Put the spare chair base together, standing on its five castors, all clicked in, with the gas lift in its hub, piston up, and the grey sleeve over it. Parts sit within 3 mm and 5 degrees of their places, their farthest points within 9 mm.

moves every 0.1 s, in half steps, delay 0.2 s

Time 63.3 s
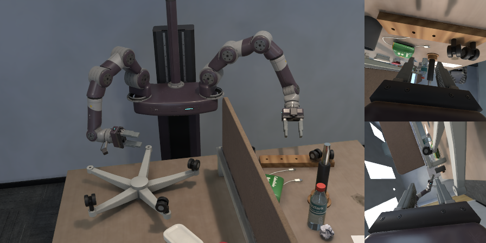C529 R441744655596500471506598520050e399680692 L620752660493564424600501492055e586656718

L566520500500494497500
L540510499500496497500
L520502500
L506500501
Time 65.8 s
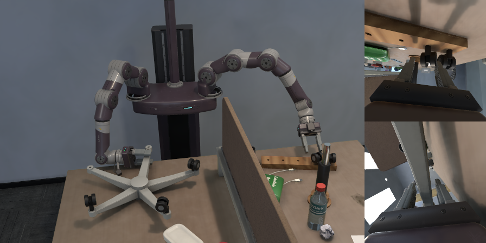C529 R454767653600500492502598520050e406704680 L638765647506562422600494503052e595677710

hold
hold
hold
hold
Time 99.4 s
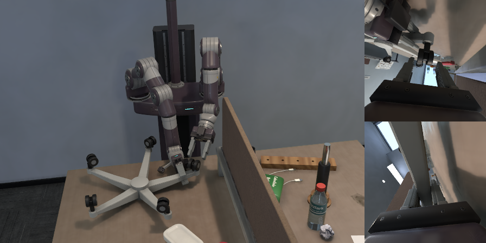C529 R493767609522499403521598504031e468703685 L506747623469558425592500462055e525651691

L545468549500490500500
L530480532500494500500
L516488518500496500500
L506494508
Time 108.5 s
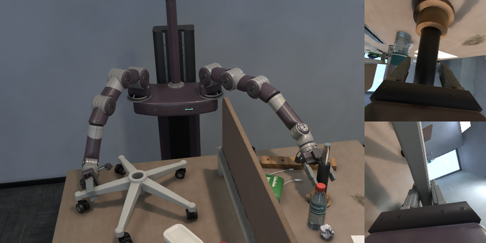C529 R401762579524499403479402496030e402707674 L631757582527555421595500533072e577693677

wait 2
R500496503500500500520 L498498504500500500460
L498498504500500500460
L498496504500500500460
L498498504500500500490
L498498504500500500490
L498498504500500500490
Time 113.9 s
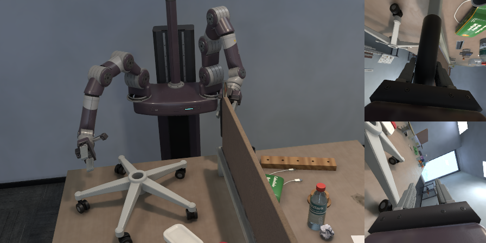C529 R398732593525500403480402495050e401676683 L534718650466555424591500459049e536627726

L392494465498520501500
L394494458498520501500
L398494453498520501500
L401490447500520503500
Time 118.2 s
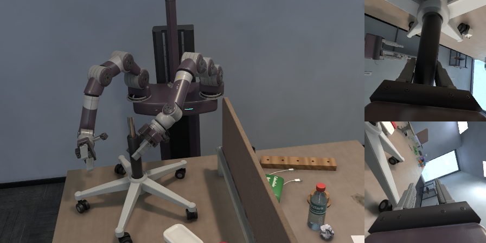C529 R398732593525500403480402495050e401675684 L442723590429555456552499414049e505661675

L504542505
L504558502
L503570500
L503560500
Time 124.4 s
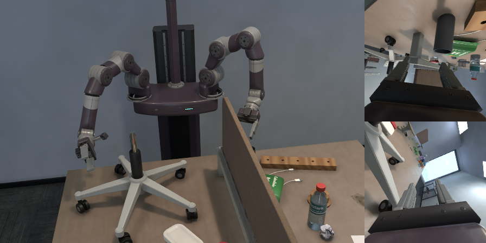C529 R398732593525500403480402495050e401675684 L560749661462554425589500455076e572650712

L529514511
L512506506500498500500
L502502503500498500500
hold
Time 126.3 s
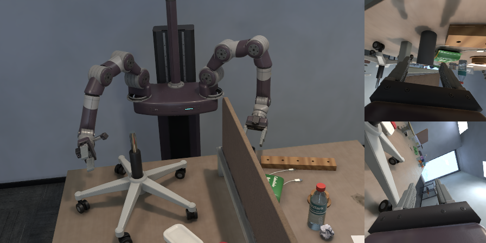C529 R398732593525500403480402495050e401675683 L568760659467555423592500461076e580660709

L486522468
L489516476
L491512482
L495506491
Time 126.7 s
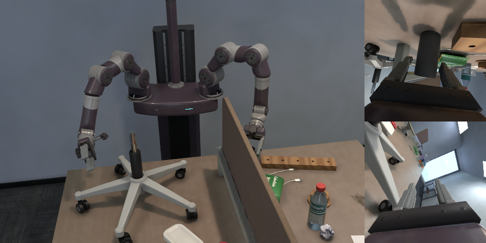C529 R398732593525500403480402495050e401675684 L565766651467555423592500460076e578666700

hold
hold
hold
L500498500500500500479
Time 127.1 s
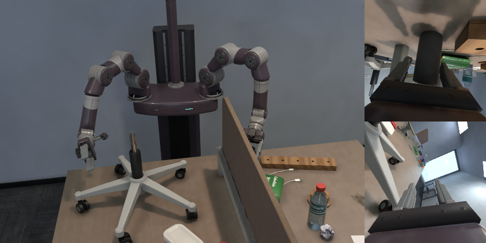C529 R398732593525500403480402495050e401675684 L563768647467555423592500461076e577668698

hold
L500498503
hold
hold
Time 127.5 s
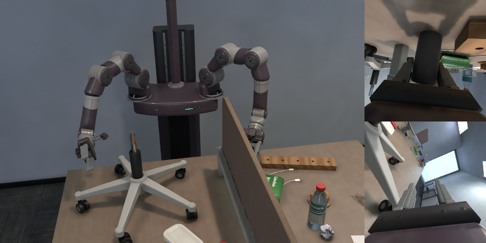C529 R398732593525500403480402495050e401675684 L563768647467555423592500461058e577667698

hold
L500488500
L498474501
L496452505
L490434510500502500500
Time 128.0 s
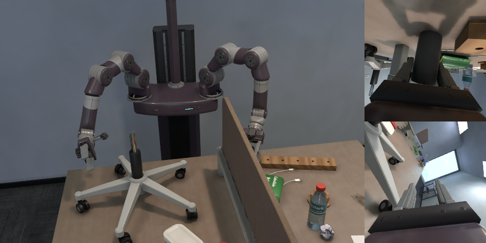C529 R398732593525500403480402495050e401675684 L563767647467555423592500461058e576667698

L481418517500506500500
L471408525498510501500
L463408524498512501500
L457412516498512501500
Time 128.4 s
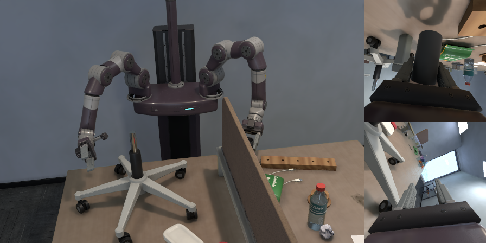C529 R398732593525500403480402495050e401675684 L561755649467555424592500460058e571655703

L444412506498512501500
L432412497498512501500
L424412490500512500500
L421416486501514502500
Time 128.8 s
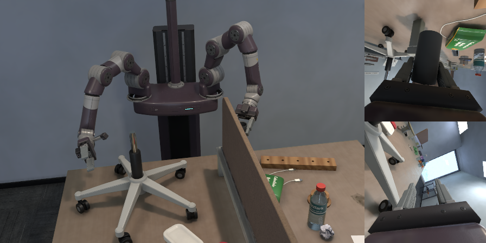C529 R398732593525500403480402495050e401675684 L552736652461555426588500453058e558640712

L419418480500514503500
L417422478498514501500
L416424476498512501500
L415424475498512501500
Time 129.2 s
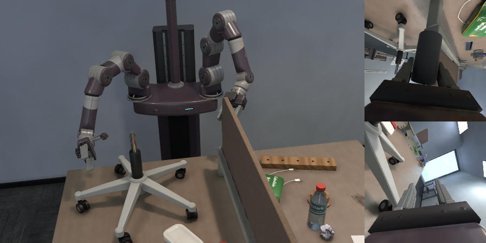C529 R398732593525500403480402495050e401675683 L536719649455555430584500446058e541629721

L415424475498512501500
L415424472500512503500
L415426472500512503500
L414428470498512501500
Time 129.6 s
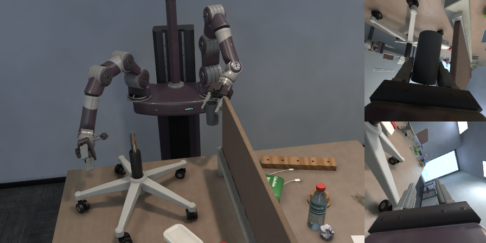C529 R398732593525500403480402495050e401675683 L519704643450556434580499440058e532625730

L413430469498512501500
L412432464498512501500
L412436462500514503500
L413440459500514503500
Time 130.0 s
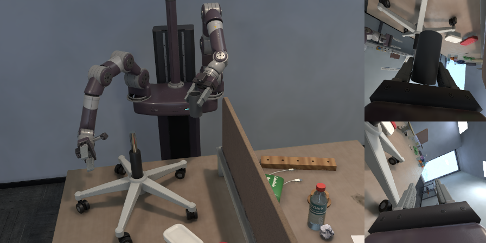C529 R398732593525500403480402495050e401675683 L501690637445556438575500434058e529624733

L412444454498512501500
L409448451498512501500
L410456446497512502500
L411464440497512502500
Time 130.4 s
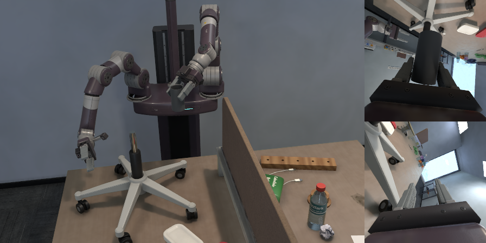C529 R398732593525500403480402495050e401675684 L483678628440556443569500427058e526624726

L415476432498512501500
L418488427500512503500
L420500423500512503500
L425506422497510502500
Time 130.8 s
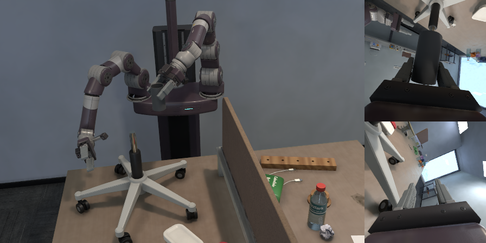C529 R398732593525500403480402495050e401675684 L467672617436556447563500422058e520629711

L431508424497510502500
L439508434498510501500
L455512451
L470516468497504502500
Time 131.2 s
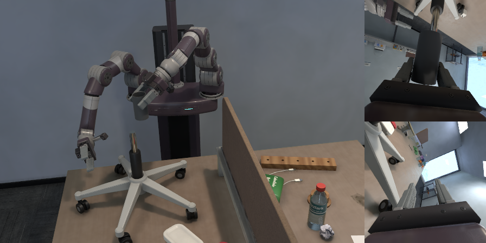C529 R398732593525500403480402495050e401675684 L451672600432556453557500418058e512641691

L486518485
L496520495
L501514502
hold
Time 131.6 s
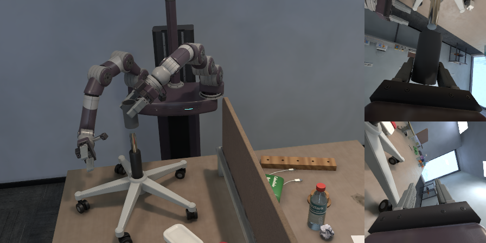C529 R398732593525500403480402495050e401675684 L442676590429555456553500415058e507653681

hold
hold
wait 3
L505496504
hold
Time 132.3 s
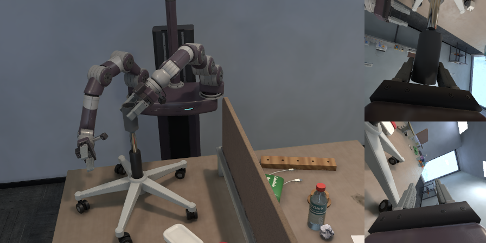C529 R398732593525500403480402495050e401675684 L441678590429555456553500415058e507653681

hold
hold
L505510506501500502500
L507524509
L508542507
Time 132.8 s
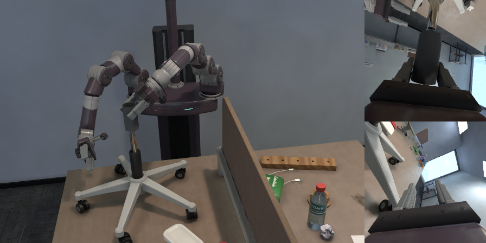C529 R398732593525500403480402495050e401675684 L442678590429555456553500415058e507653681

L506558505
L504568502
L502568503
L502554503
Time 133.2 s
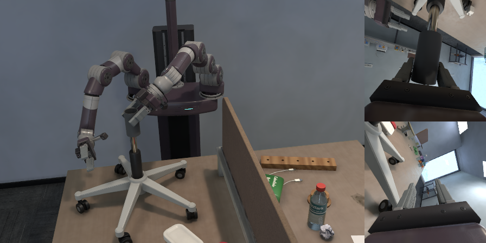C529 R398732593525500403480402495050e401675684 L442685591429555456553500415058e508651682

L502534503
L502516503
hold
hold
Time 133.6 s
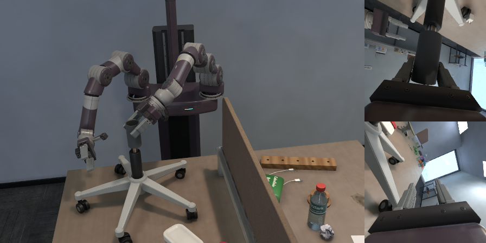C529 R398732593525500403480402495050e401675684 L442698591429555456553500415058e507653681

hold
hold
L501504502
L500510500
L498518501
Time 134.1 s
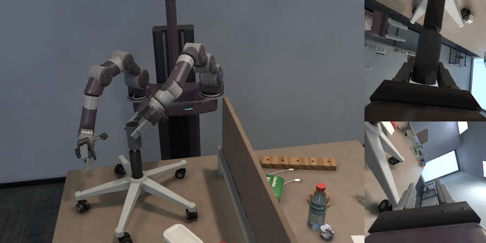C529 R398732593525500403480402495050e401675684 L442699591429555456553500415058e507653681

L498522501
L500522503
L502518503
L504514502497500500500
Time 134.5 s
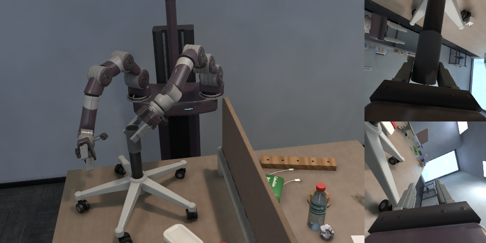C529 R398732593525500403480402495050e401675684 L442703591429555456553501415058e507654680

L504512502
L502508503
hold
hold
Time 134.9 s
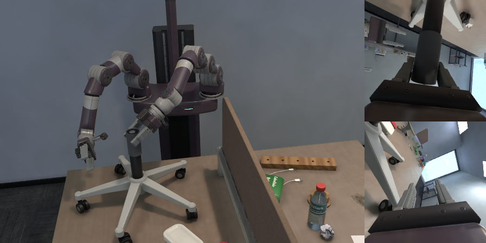C529 R398732593525500403480402495050e401675684 L442707591429554456553499415058e506655680

hold
L502506503
L501518502
L501538502
L501552502
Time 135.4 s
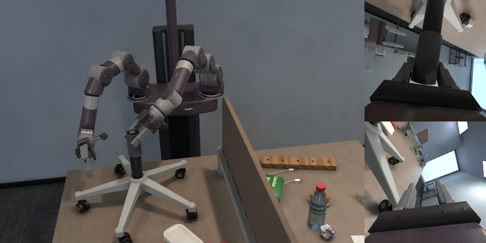C529 R398732593525500403480402495050e401675684 L442708591429554456553499415058e506655679

L504564502
L504566502
L504556502
L502540503
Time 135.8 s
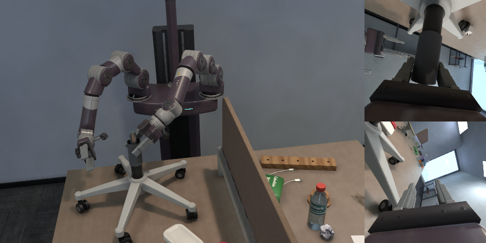C529 R398732593525500403480402495050e401675684 L442720591429554456552500415058e505659677

L502530503
L504522505
L504518505
L504518505
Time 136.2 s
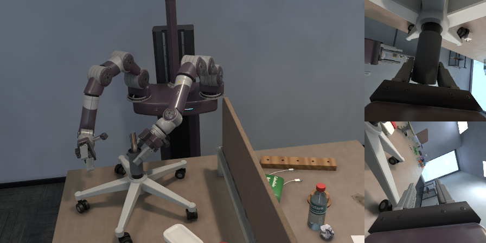C529 R398732593525500403480402495050e401675684 L442729591429554456553499415058e504664675

L504516505
L504512505
L504506505
hold
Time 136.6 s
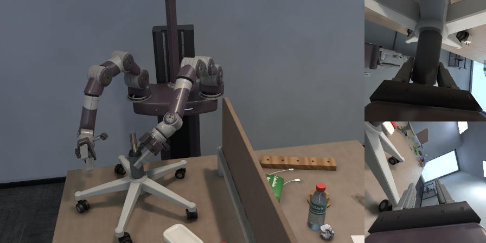C529 R398732593525500403480402495050e401675684 L442733591429554456553499415058e504666674

hold
L502498503500500500500
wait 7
L502498503500500500520
hold
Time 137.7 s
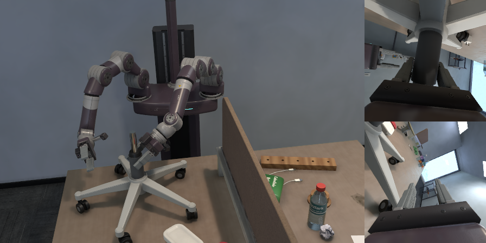C529 R398732593525500403480402495050e401675684 L442733591429554455553500415058e504667674

hold
hold
L504496502
L510496507
L522492516
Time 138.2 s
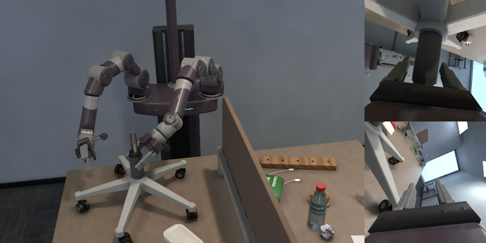C529 R398732593525500403480402495050e401675684 L442733591429554456553500415078e504667673

L539482528
L555472536
L569466543
L574462547
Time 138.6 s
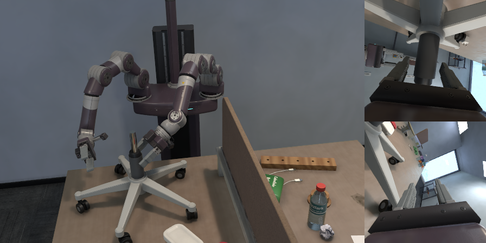C529 R398732593525500403480402495050e401675684 L447731594429554455553500415078e507663675

L571462543
L561468539502500499500
L544478527
L526486518
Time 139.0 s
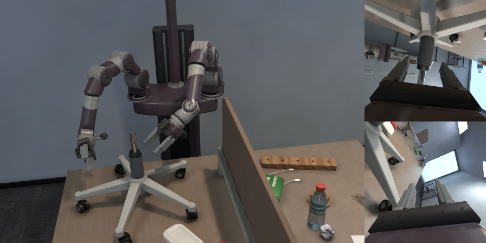C529 R398732593525500403480402495050e401675684 L462723603429554455553499415078e515651683

L515494509
hold
hold
hold
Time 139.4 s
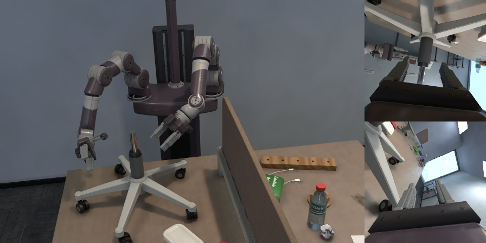C529 R398732593525500403480402495050e401675684 L466721606429554455553500415078e518647686

hold
hold
hold
hold
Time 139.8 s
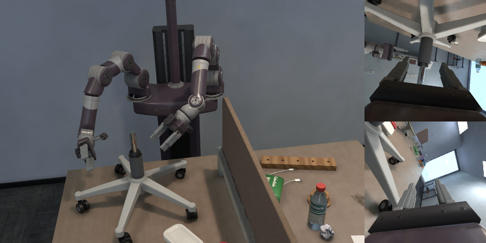C529 R398732593525500403480402495050e401675684 L466721606429555456553500415078e518647686

hold
hold
hold
hold
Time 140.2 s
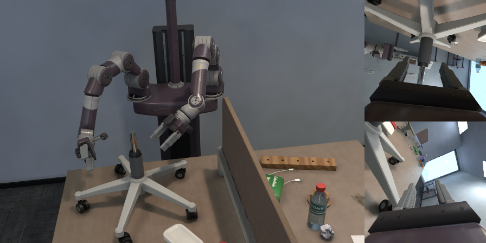C529 R398732593525500403480402495050e401675684 L466721606429555456553500415078e518647686

done
